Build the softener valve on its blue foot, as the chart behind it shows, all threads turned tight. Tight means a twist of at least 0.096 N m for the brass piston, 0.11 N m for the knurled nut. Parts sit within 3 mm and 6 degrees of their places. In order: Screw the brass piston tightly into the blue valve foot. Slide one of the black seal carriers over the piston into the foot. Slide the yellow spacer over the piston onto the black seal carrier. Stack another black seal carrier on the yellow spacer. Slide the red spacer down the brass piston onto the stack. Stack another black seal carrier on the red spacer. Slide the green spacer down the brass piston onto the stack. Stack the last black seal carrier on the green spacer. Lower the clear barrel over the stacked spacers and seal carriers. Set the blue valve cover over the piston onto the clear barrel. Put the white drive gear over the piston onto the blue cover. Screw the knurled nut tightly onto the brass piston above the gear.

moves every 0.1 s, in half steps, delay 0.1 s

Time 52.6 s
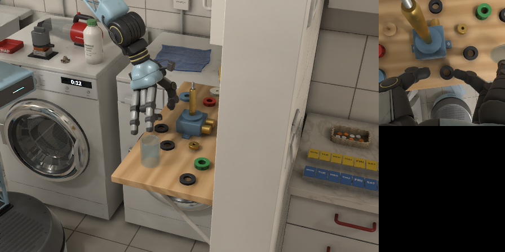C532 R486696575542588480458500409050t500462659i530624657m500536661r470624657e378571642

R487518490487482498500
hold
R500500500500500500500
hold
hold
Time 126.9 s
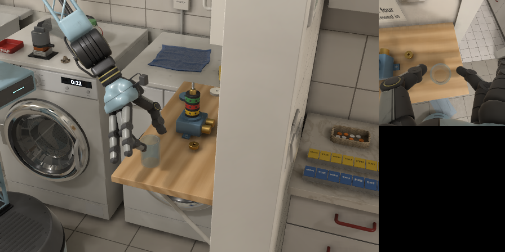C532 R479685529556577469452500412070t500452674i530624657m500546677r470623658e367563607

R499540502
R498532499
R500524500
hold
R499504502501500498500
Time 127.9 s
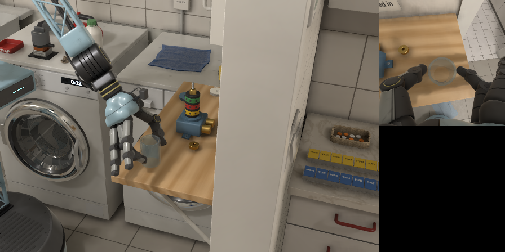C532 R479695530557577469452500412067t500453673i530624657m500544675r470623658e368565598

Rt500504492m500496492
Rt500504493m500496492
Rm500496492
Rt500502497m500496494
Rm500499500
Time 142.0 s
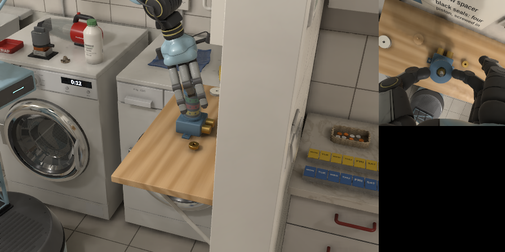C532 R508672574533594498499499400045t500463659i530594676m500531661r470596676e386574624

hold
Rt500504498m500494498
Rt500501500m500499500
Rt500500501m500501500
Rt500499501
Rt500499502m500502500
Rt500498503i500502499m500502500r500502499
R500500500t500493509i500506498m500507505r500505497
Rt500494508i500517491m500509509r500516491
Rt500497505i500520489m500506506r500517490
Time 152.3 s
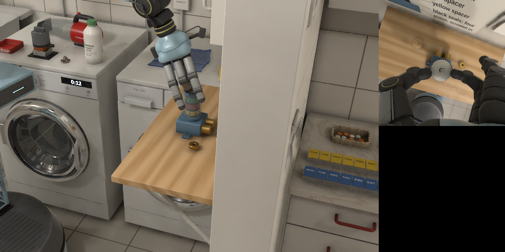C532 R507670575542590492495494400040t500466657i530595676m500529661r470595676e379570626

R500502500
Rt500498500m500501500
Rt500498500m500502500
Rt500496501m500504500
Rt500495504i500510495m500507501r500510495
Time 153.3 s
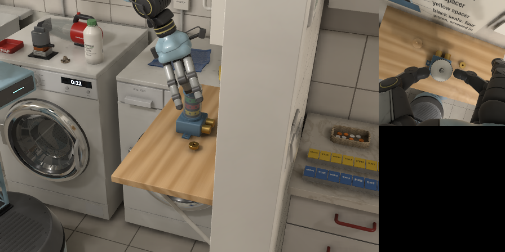C532 R507670575542590492495494400051t500462660i530619662m500536662r470618662e379570626

R487488500497486505500
R474484499495470511500i500503497
R457500488491452518500
R446526474490440522500r500501499e502500463
R454552456492432523500e523516451
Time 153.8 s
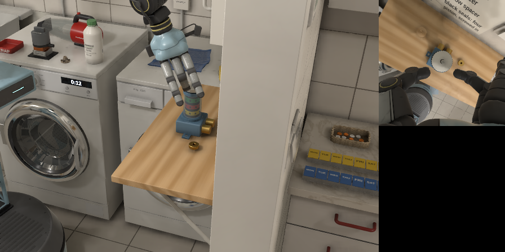C532 R500669574535594497521490403050t500462659i530624657m500536662r470624657e377568622

R472568442497432521500
R500580429498434519500
R523580427499440515500
R543572432501446512500
R554564437502452510500
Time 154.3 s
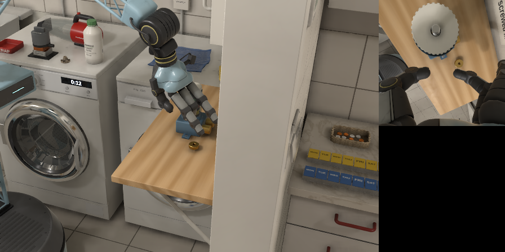C532 R498687558517598509572494431051t500462659i530625657m500536662r470625657e389578606

R555554449504460506500
R548544465505470504500
R527526480502482501500
R511510492
hold
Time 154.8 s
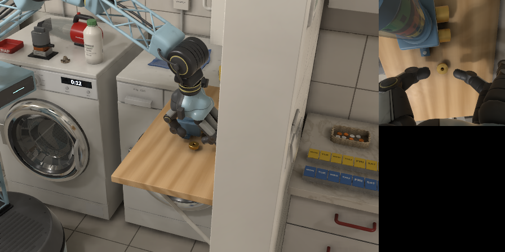C532 R509698548509598515589500454051t500462659i530625657m500536662r470625657e406598591

hold
R500512500500500500500t500501498m500499498
R499522502t500505498m500495498
R499532502t500502500i500499501m500497500r500499501
R500530500t500503500i500496504m500494499r500495504
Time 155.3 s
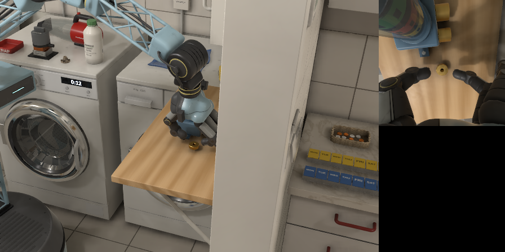C532 R509701549509598515589499454046t500464658i530625657m500533660r470625657e406599591

R500524500t500501500i500501500m500498500r500501500
R500516500t500499500i500501499m500498499r500501499
Rt500502500
Ri500502498r500501499
hold
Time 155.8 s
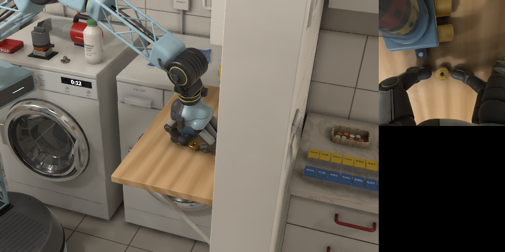C532 R509706549509598515589499454041t500466658i530622660m500530660r470624657e407600590

hold
Rt500504500i500502498m500497501
Rt500505500m500496501
Rt500505500m500495500
Rt500504500m500495500
Rm500495500
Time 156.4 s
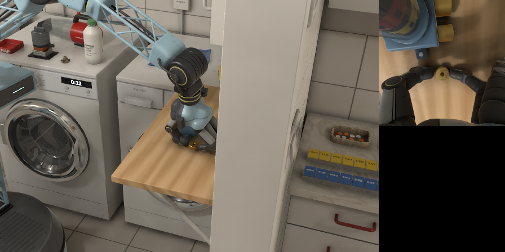C532 R509706549509598515589499454031t500472658i530621660m500526660r470624657e407600590

Rt500503500m500495500
Rt500503500m500499500
Rt500501499m500496498r500499501
Rt500503497i500499501m500492496r500494505
Rt500505496i500495504m500488494r500493506
R500496500i500492506r500492506
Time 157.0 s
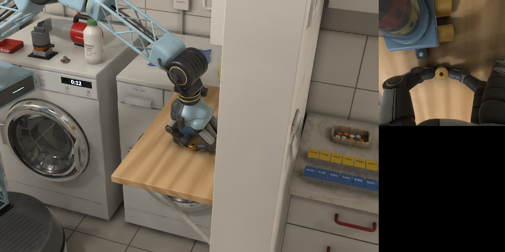C532 R509706549509598515589499454026t500473658i530621660m500522660r470623658e407600590

R498488499t500507497i500491507m500488495r500492506
R493474501499504502500i500492506r500492506
R485456504499508502500i500492505r500492506
R471434510500516500500i500497502r500492505e469454528
R454418518500524500500i500498501r500492505e453434540
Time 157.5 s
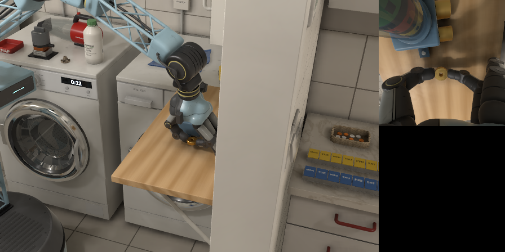C532 R508701549509599514587499451024t500474657i530609670m500521660r470613666e405597592

R447406528499530502500i500496502r500492505
R449400538499532502500i500496502r500492505
R463400545499534502500i500496502r500492504
R478402556500536500500i500496502r500492504
R503412563502536501500i500495502r500494503
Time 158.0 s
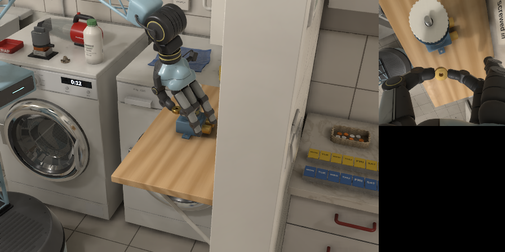C532 R496678556513599511572499430024t500474657i530603673m500521660r470601673e391579603

R531426570502538501500
R546454562502532501500i500496502
R548486549500524500500i500496502
R532504526500514500500
R515506510
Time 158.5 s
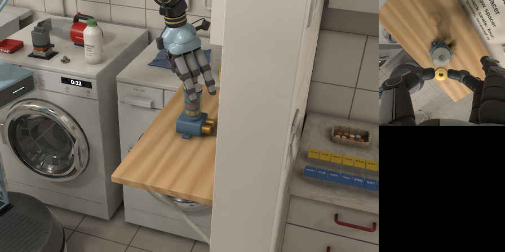C532 R504663573516598507547499412024t500474657i530596676m500521660r470595676e390577614

R504500502
hold
hold
hold
R506502505
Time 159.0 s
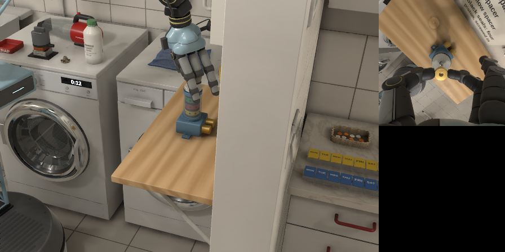C532 R505663573516598507546499411024t500474657i530595676m500521660r470595676e390577614

R517506510
R519508511
R513506506
R504504502
R502506501
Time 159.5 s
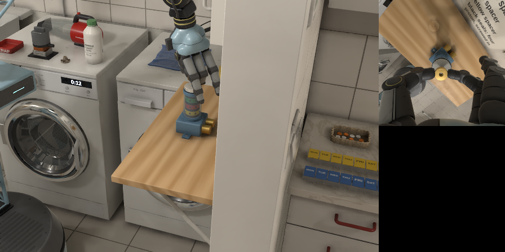C532 R508665575516598507546499411024t500474657i530595676m500521660r470595676e392579614

R500508500
R500508500
R498510499
R500514500
R500514500
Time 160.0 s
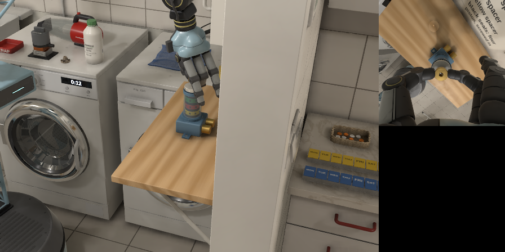C532 R508666575516598507546499411024t500474657i530595676m500521659r470595676e393580614

hold
hold
hold
R499502502497512505500
R499502502495526511500
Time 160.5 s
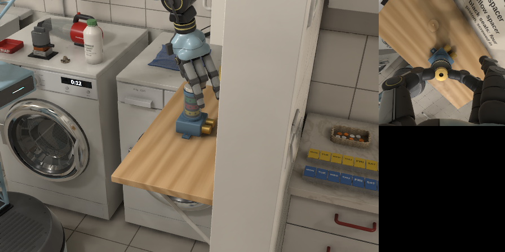C532 R508668575516598507546499411024t500474657i530595676m500521659r470595676e393580614

R501502503494538517500e535530530
R499502502494548522500
R499502502497560521500
R500502500500574513500
R498502499501584507500
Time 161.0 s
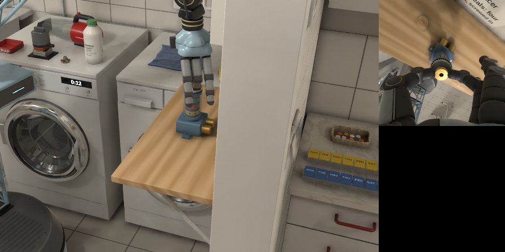C532 R508668574503600500512500401024t500474657i530595676m500521659r470595676e401587620

R497502501499592502500
R497502501500594500500
R497502501500594500500
R497502501500594500500
R497502501500594500500e512514530
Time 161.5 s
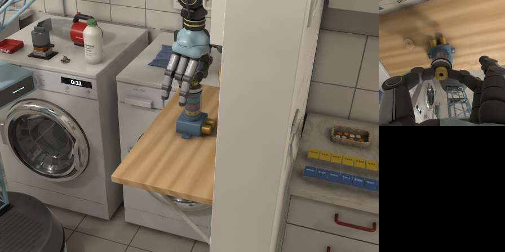C532 R508668574500600500437500422024t500474657i530595676m500521659r470595676e404591624

R497502501500594500500
R497502501500594500500
R496502503500594500500
R496502503500594500500
R496502503500582500500
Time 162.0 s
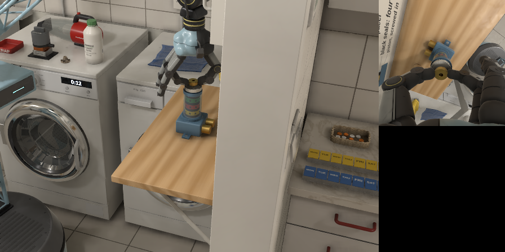C532 R507668574500600500400500495024t500474657i530595676m500520659r470595676e407594631

R496500503500562500500
R497502501500546500500e511520523
R497502501499530502500e515526529
R496502503499514502500
R497502501500504500500
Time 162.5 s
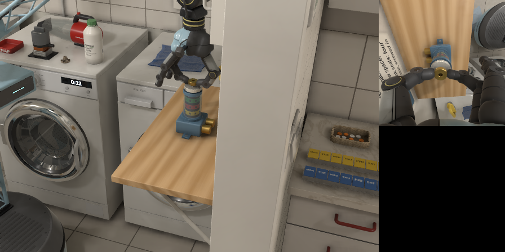C532 R507668575500600500411500547024t500473657i530595676m500520659r470595676e409598636

R497500501
hold
Rt500504499m500495498
Rt500500499m500499500
Rt500499500m500501500
hold
Rt500499500m500501500
Rm500501500
Rt500495500i500502499m500505500r500502499
Rt500495501i500515492m500507500r500515492
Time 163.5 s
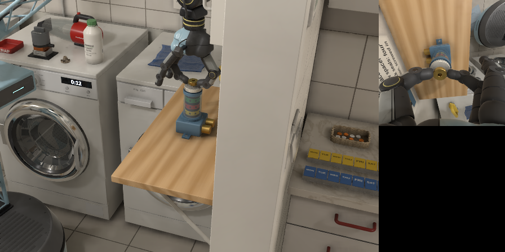C532 R507668575500600500412500548030t500469657i530595676m500522659r470595676e410599637

Ri500520488m500507500r500517491
Rt500499501i500520487r500516490
Rt500502500i500515489m500502501r500515489
Rt500503500i500511492r500513490
R500498500500486500500
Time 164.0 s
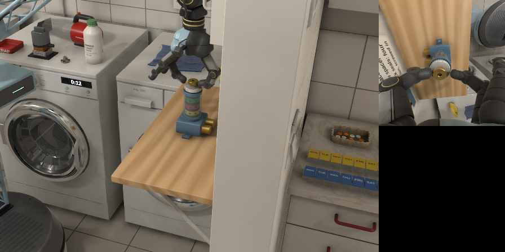C532 R507668575500600500412500548039t500467658i530619661m500529660r470617663e410599637

R501498498500464500500i500503497r500505496
R501496498500440500500i500501499
R501496498500422500500e493490486
R501496498500412500500
R501498498500408500500
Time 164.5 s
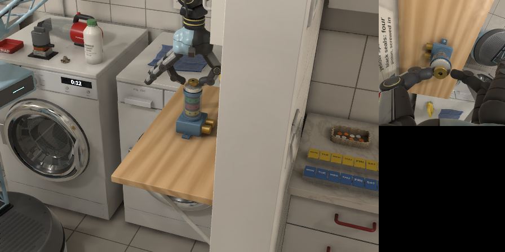C532 R507668575500600500400500503037t500468658i530624657m500529660r470625657e408597635

R501498498500408500500
R500500500500408500500
R500500500500410500500
R498498499502410501500
R499498497502408501500e493490481
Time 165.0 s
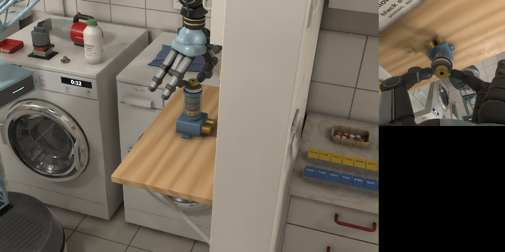C532 R507668575500600499430500429037t500469658i530624657m500529660r470625657e405593629

R501500498500408500500
R502500501500408500500
R500500500500410500500
R499500497500410500500
R500500500500408500500
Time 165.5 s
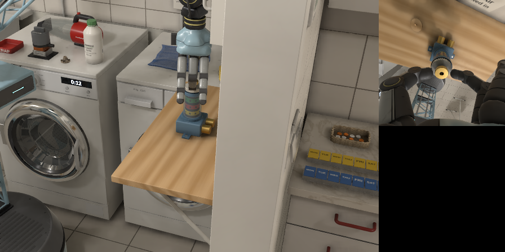C532 R508668574500600500505500400037t500469658i530624657m500529660r470625657e403590624

R500498500502408501500
R500500500502410501500
R500500500500410500500
R500498500500408500500e492494483
R500498500500408500500
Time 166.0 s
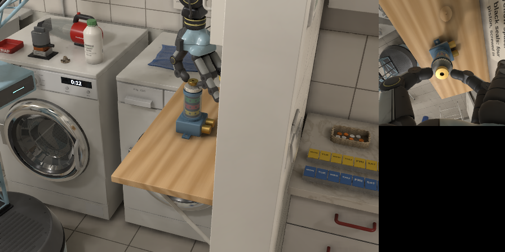C532 R508668575500600500577500436037t500469658i530624657m500529660r470625657e401587617

R500502500502408501500
R498500499502410501500
R498500499500410500500
R500500500500410500500
R499500502500408500500
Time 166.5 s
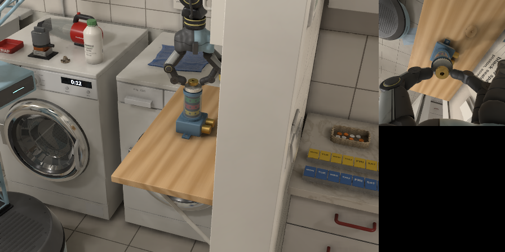C532 R508668575500600500599500513037t500469658i530624657m500529660r470625657e399586611

R501500498500408500500
R498498499502408501500e495498482
R499498502502412501500
R500500500500422500500
R498500499500440500500
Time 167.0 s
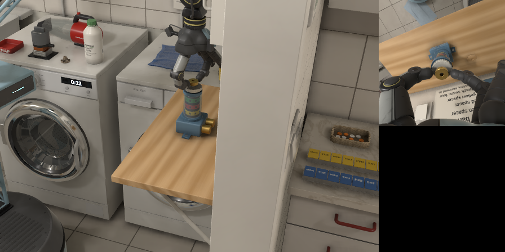C532 R508668575500600500559500581037t500469658i530624657m500529660r470625657e398585606

R498500499500466500500
hold
hold
Rm500499500
R501498503t500504500m500496500
Rt500505500m500495500
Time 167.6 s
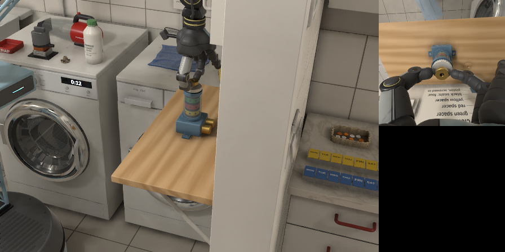C532 R507668575500600500540500592037t500469658i530624657m500529660r470625657e397585604

R501500503m500495500
Rt500504500m500495500
Rt500498500m500495500
Rt500498500m500499500
Rt500501499i500498502m500496498r500499501
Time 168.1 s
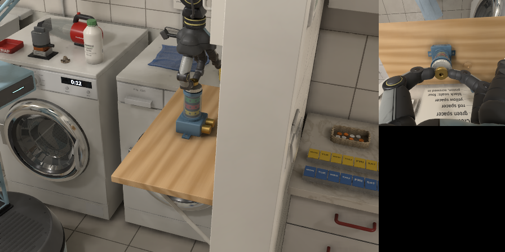C532 R508668575500600500540500592027t500472658i530624657m500522661r470625657e397585604

R501500498500504500500t500506497i500493506m500492496r500495504
R501500498500526500500t500508496i500493506m500489494r500491508
R500498500500550500500i500492506m500490495
R500498500500572500500t500507497i500492506m500489495r500492506
R501498498500586500500i500492506r500492506
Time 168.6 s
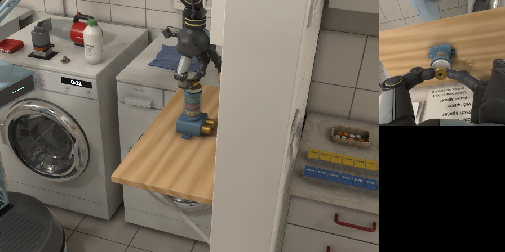C532 R508668576500600500556500583024t500473657i530617663m500521659r470617663e398585605

R500498500500592500500t500507498i500492505r500492506
R498498499498592499500i500492505r500492505
R498498499498592499500i500492505r500497502e506504529
R498498499500592500500i500492505r500499501
R498498499500590500500i500494503m500488495r500498501
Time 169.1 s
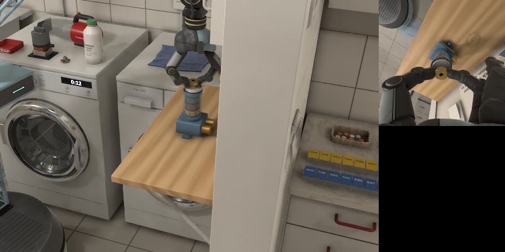C532 R508668575500600500598500518024t500474657i530605671m500521660r470606671e399586611

R496498498500590500500r500499500
R498498499500592500500
R498500499500592500500i500497501r500506496
R496498498498592499500
R496498500498592499500i500496501e508506530
